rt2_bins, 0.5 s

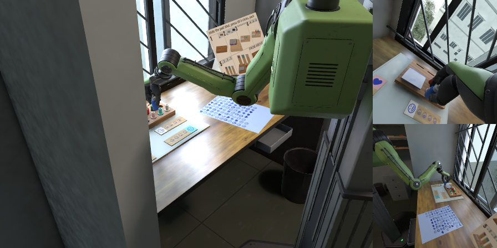R 528 -353 893, -6 -4 -100, 80 -60 -2, 16, tips 14 31 125, 24 62 126, 6 62 125, -10 43 56. Base. Camera 214 737 1552, 14 -81 -57, -99 -16 -2

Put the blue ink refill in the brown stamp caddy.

0 132 51 108 129 118 65 252 128 128 128 128 128 128 128 128 128 128 128 128 128 128 128
